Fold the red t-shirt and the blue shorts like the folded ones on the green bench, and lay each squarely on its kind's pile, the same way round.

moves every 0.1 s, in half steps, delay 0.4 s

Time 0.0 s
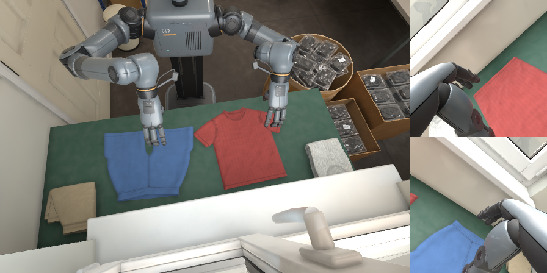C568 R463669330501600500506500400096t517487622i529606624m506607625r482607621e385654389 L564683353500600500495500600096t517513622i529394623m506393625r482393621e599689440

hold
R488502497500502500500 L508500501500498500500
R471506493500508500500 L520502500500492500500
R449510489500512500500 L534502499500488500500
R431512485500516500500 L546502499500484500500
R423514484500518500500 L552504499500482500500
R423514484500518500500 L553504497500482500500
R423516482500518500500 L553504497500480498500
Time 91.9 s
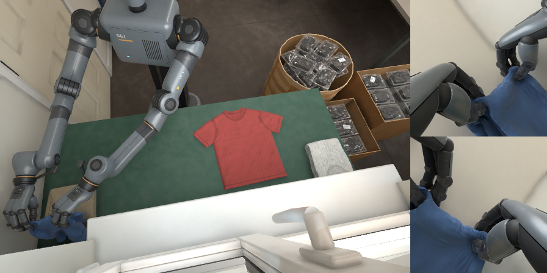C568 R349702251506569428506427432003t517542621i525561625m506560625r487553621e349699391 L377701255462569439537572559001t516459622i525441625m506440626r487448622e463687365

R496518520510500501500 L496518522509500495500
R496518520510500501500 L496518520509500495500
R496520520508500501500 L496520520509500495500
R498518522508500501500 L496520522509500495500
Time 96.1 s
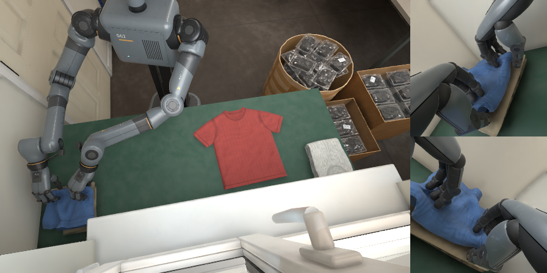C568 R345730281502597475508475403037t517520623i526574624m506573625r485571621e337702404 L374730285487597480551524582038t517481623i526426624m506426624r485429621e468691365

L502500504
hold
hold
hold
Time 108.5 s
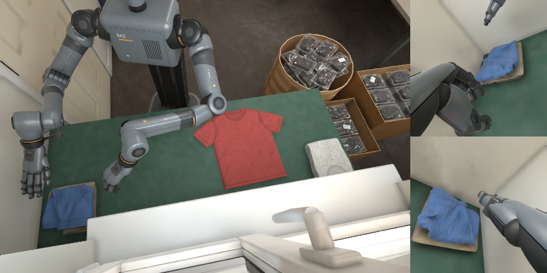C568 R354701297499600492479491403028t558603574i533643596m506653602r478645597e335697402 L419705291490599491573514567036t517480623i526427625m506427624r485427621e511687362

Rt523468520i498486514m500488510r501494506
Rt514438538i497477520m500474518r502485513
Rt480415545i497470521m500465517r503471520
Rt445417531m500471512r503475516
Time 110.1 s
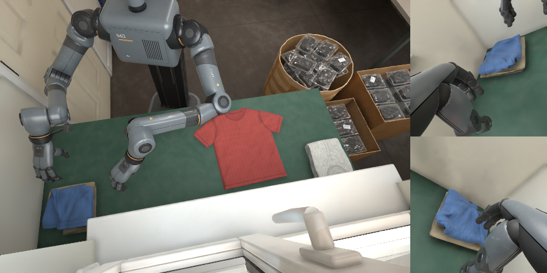C568 R364703304499600491494491401069t517505624i528590625m506591624r483591621e334700406 L428706294491599491567513573040t517481623i526425625m506425624r485425621e519690366

R566514543500470500500t501515498i499493499m500497499r500495500 L562508522504482496500
R566512543502470498500t500501500i500498500m500497500 L560506524504482496500
R566512543502470498500t500505499i500495500m500496500 L560506524504482498500
R566512543500472500500t501515496i499489498m500492499 L560506522504482498500
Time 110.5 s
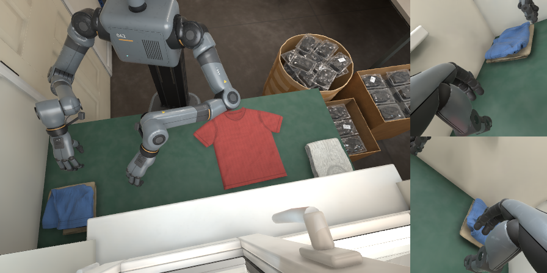C568 R379706313501600492517492402045t517516624i526577625m506578624r485578621e335703410 L442708299493599493556510582040t517481623i526425625m506425624r485425621e528692373

R566512543500472500500t500497500i500501500m500499500 L560508522504482496500
R566512545502470498500 L560508522502482496500
R564512543502470498500t499489502 L560506522502482498500
R564512543500470500500 L562506522504482498500e538488538
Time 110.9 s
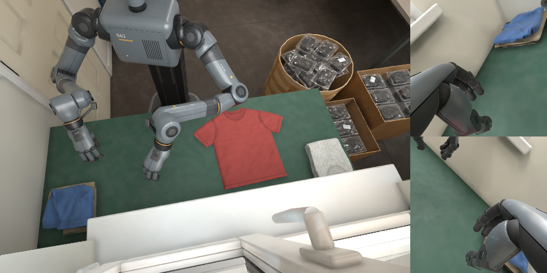C568 R394709323503600492538492408031t517525622i526571624m506575624r485575621e336706412 L456709304495600495544507590040t517481623i526425625m506425624r485425621e537692381

R566512543500470500500 L562508522504482498500
R566512543502470500500 L560508522504482498500
R564512541502472500500 L558506522504482496500
R560510540500474498500 L556506522504484496500
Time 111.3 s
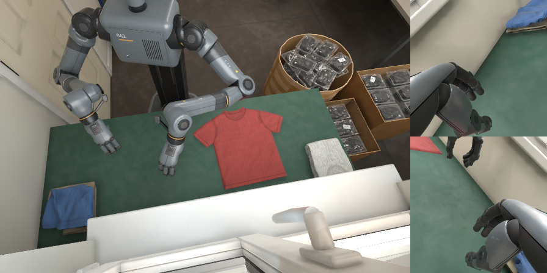C568 R408712332504600493558492419039t517519623i526575624m506575624r485575621e337708412 L469711309498600496531504595040t517481623i526425625m506425624r485425621e545691389

R547508533500478498500 L547504517502486498500
R534506521500484500500 L531504513502490498500
R517504510 L516502506
R504500502
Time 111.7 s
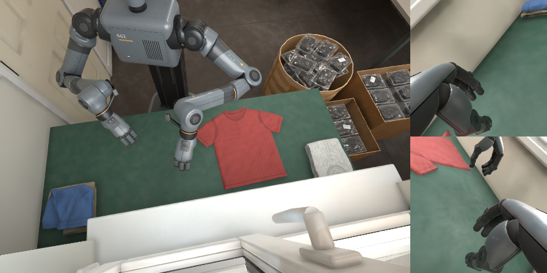C568 R423714341505600495574493434040t517519623i526575624m506575624r485575621e340709410 L482712314499600499518501598040t517481623i526425625m506425624r485425621e552689398

L500500500500500500500
hold
hold
L498498500
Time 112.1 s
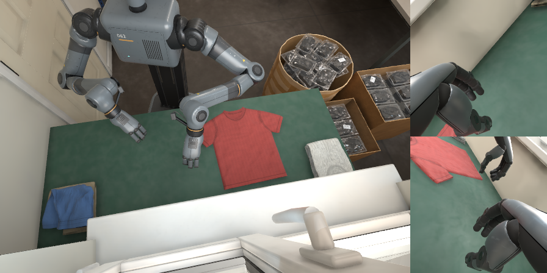C568 R427715344505600495579493439040t517519623i526575624m506575624r485575621e342709409 L487713316500600500514500599040t517481623i526425625m506425624r485425621e553688401

R500492500e498488500 L498490500e500488500
R500474500e498470500 L500474500e500472500
R500458500e500458500 L500458500e500460500
R500450502e500454498 L500450500e500454498
R500448500e500454496 L500448500e500454498
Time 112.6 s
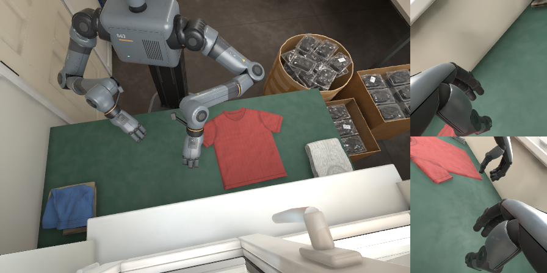C568 R427715344506600495579493439040t517519623i526575624m506575624r485575621e341708409 L487713316500600500514500599040t517481623i526425625m506425624r485425621e553687401

R500452500e500456498 L500454500e500456500
R500464500e500458504 L500464500e500458502
R500480500e499470506 L500480502e500470504
hold
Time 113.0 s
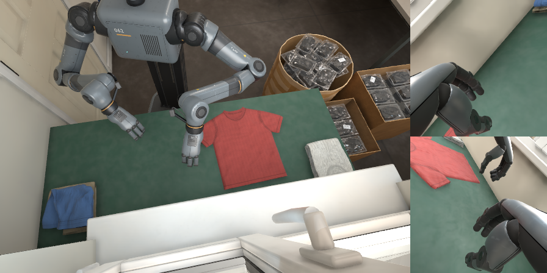C568 R427705345506600495579493439040t517519623i526575624m506575624r485575621e341699409 L487703316500600500514500599040t517481623i526425625m506425624r485425621e553678401

hold
hold
hold
hold
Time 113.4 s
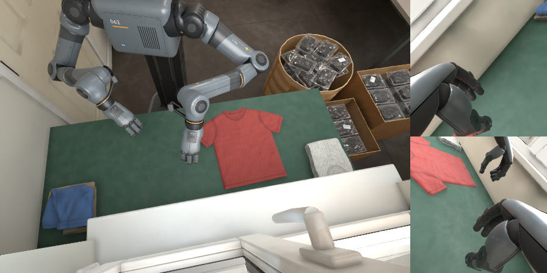C568 R427699344506600495579493439040t517519623i526575624m506575624r485575621e341692409 L487696316500600500514500599040t517481623i526425625m506425624r485425621e553671402

L500498500 B500500498
B499500493
B497500485
B496500476
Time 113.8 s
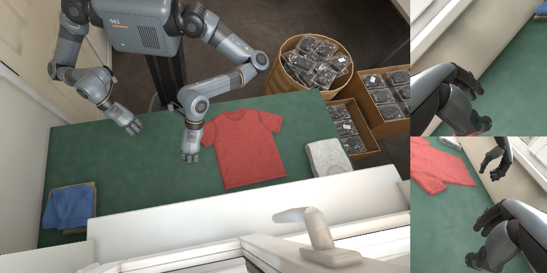C568 R427699344506600495579493439040t517519623i526575624m506575624r485575621e341692409 L487697316500600500514500599040t517481623i526425625m506425624r485425621e553672402

R498498502 L498498502 B495500468
R496498502 B494500461
L498500500 B493500454
B492500448
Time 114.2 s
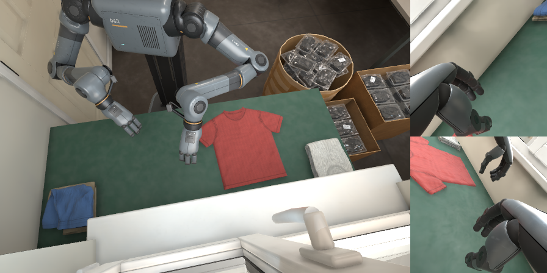C568 R425699345505600495577493437040t517519623i526575624m506575624r485575621e340692414 L483697315500600500517500599040t517481623i526425625m506425624r485425621e551672398

B491501442
L498498502 B490501437
B489501432
B489501429
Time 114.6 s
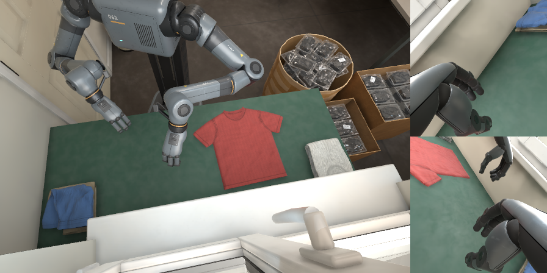C568 R411699351505600494569493428040t517519623i526575624m506575624r485575621e336692431 L465696314500600500529500596040t517481623i526425625m506425624r485425621e543672386

R500500502 L500500500 B488501424
B488501422
B487501419
B487501418
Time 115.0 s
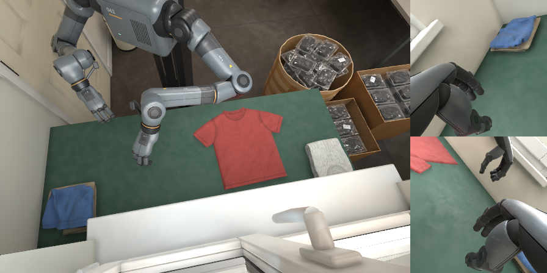C568 R393699363504600494553493416040t517519623i526575624m506575624r485575621e334692457 L438696316500600500547500588040t517481623i526425625m506425624r485425621e528672371

B487501418
B487501418
R500500500 B487501419
B488501420
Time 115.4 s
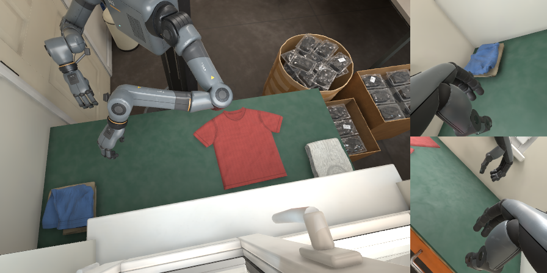C568 R373699383502600493531493405040t517519623i526575624m506575624r485575621e340692489 L406696326500600500567500574040t517481623i526425625m506425624r485425621e507672357

B488501423
B488501427
B489501431
B490501435
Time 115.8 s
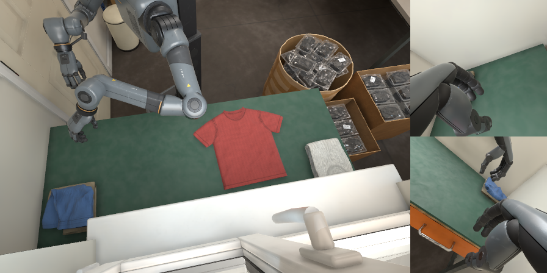C568 R359699407500600493507493400040t517519623i526575624m506575624r485575621e353692518 L377696343500600500583500555040t517481623i526425625m506425624r485425621e482672349

B491501441
B492501447
R500500498 B492501453
L502500498 B493501459
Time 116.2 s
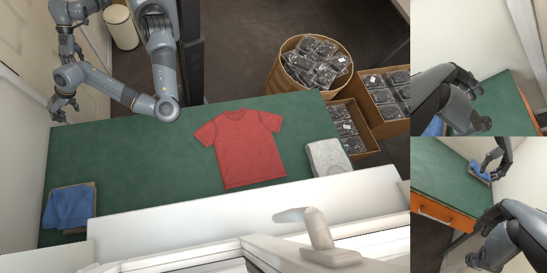C568 R352699431499600493484493402040t517519623i526575624m506575624r485575621e370692540 L356696365500600500593500536040t517481623i526425625m506425624r485425621e460672347

B495501467
B496501474
R500500498 B497501481
R500500498 L500500498 B498501489
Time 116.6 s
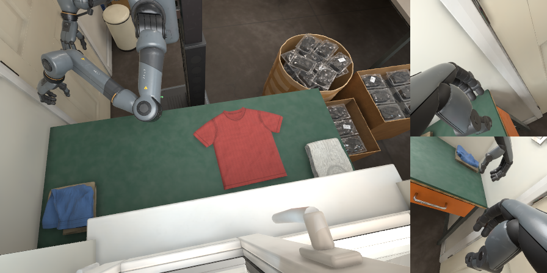C568 R350699449497600493469493405040t517519623i526575624m506575624r485575621e385692552 L343696383500600500598500520040t517481623i526425625m506425624r485425621e445672349

B499501496
R500500498 B493501500
L500500498 B483501501
B472501502
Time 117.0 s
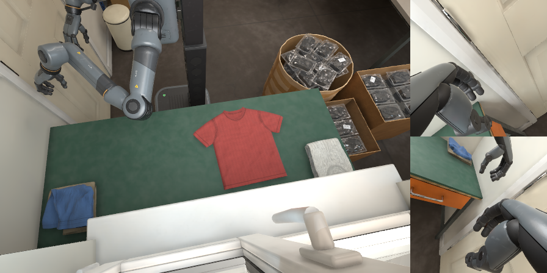C568 R351699457497600493462493408040t517519623i526575624m506575624r485575621e391692557 L339696392500600500599500513040t517481623i526425625m506425624r485425621e439672350

B462500505
B453500506
B447500505
B441500504
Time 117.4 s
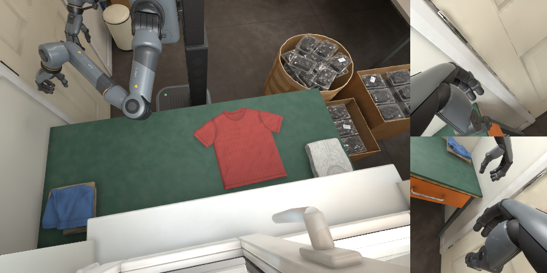C568 R354699458497600494461493408040t517519623i526575624m506575624r485575621e398692558 L342697394501600500599499512040t517481623i526425625m506425624r485425621e444672351

B437499504
B434499504
B434499503
B435499501
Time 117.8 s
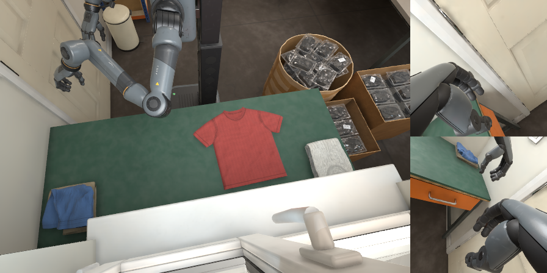C568 R376699461497600493461493408040t517519623i526575624m506575624r485575621e421692561 L364696396500600500599500512040t517481623i526425625m506425624r485425621e468672354

B439499501
B444499500
B451499500
B458499499
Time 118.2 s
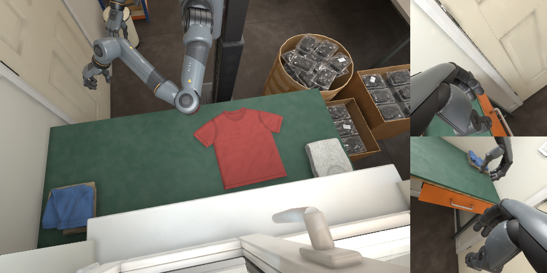C568 R406699464497600493462493408040t517519623i526575624m506575624r485575621e449692564 L394696399500600500599500513040t517481623i526425625m506425624r485425621e497672357

B467500498
B477500498
B488500499
B497500502
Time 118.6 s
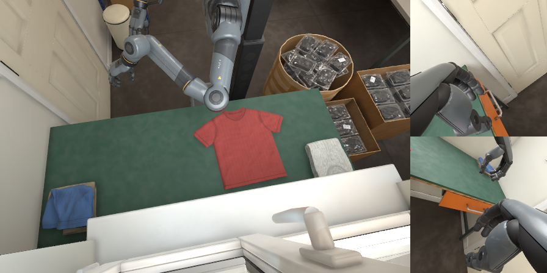C568 R429699466497600493462493408040t517519623i526575624m506575624r485575621e471692567 L418696402500600500599500513040t517481623i526425625m506425624r485425621e520672360

B501500507
B501500516
B500500527
R504498498500498500500 L506498499 B500500536
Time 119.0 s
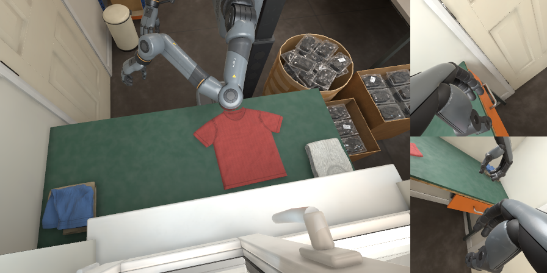C568 R438699468496600493462492408040t517519623i526575624m506575624r485575621e477692568 L426696403500600500599500513040t517481623i526425625m506425624r485425621e526672361

B500500544
L500500498 B500500551
B500500558
R502498498 B500500563
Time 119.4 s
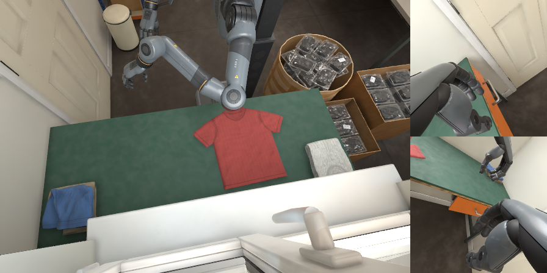C568 R438699462497600493467493406040t517519623i526575624m506575624r485575621e471692563 L430696396500600500598500519040t517481623i526425625m506425624r485425621e535672360

R502498498 B500500569
L502500498 B500500574
B500500578
L502500500500498500500 B500500580
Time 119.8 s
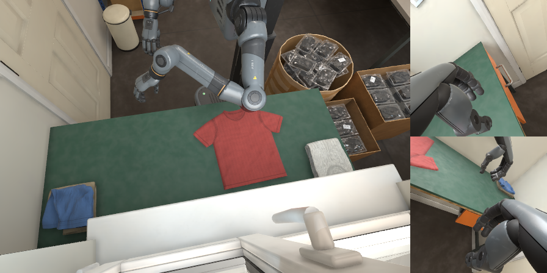C568 R443699444499600493484493402040t517519623i526575624m506575624r485575621e459692548 L446696378500600500594500534040t517481623i526425625m506425624r485425621e556671360

B499500581
B499500581
B500500581
B500500580
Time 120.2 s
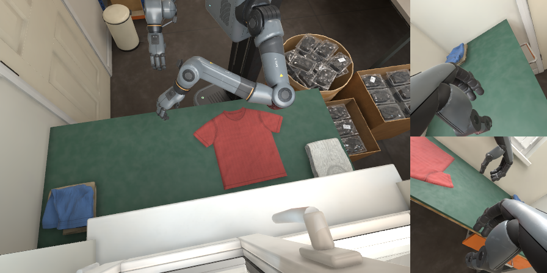C568 R455699422500600493506493400040t517519623i526575624m506575624r485575621e446692526 L473696358500600500584500555040t517481623i526425625m506425624r485425621e585671366

R500500500 B500500578
B500500573
B500500569
B500500563
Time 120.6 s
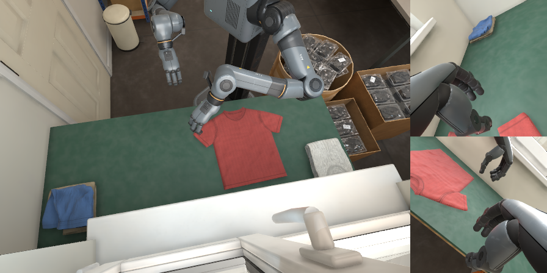C568 R474699402502600493531493405040t517519623i526575624m506575624r485575621e439692501 L506696345500600500567500574040t517481623i526425625m506425624r485425621e613672379

B500500556
L498500500 B500500550
B500500542
R498500502 L498498500 B500500534
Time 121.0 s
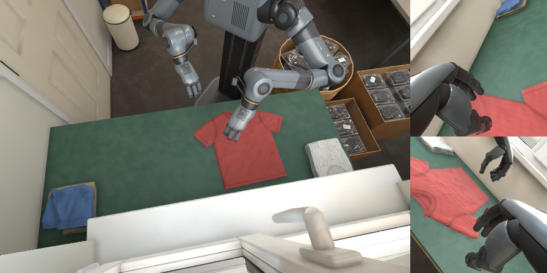C568 R494699388504600494551493414040t517519623i526575624m506575624r485575621e438692478 L538696339500600500550500587040t517481623i526425625m506425624r485425621e634672396

B500500525
L498500500500502500500 B500500517
R496500500 L496500500 B500500508
hold
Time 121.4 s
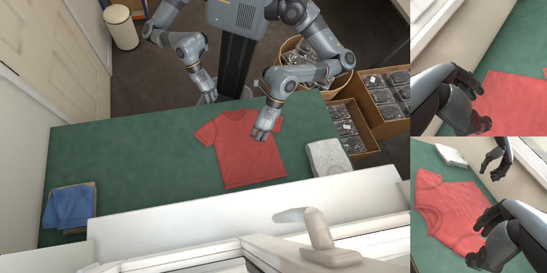C568 R508699381504600494563493422040t517519623i526575624m506575624r485575621e440692464 L559696340500600500536500593040t517481623i526425625m506425624r485425621e645672408

hold
R500500502
hold
hold
